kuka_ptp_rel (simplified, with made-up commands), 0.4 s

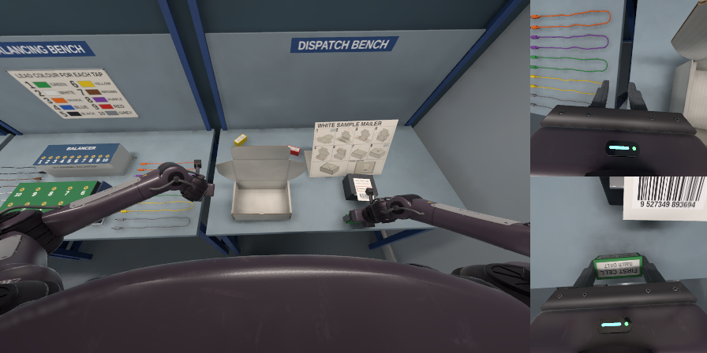R joints 34 73 -85 91 -28 -17 97, 369 -414 18, 21 0 -98, 0 -100 0, 75. L joints 42 53 -73 104 -55 -59 116, 478 254 133, 44 24 -87, 1 -96 -26, 34. Torso joints 945. Base. Camera 124 -3 792, 53 -2 -85, -3 -100 0

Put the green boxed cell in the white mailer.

R: PTP_REL {A1 0.72, A2 2.20, A3 0.89, A4 2.97, A5 -1.89, A6 -0.45, A7 0.88}
R: GRIP(68.7)
L: PTP_REL {A1 -0.02, A2 0.07, A3 -0.03, A4 0.07, A5 0.09, A6 0.00, A7 -0.03}
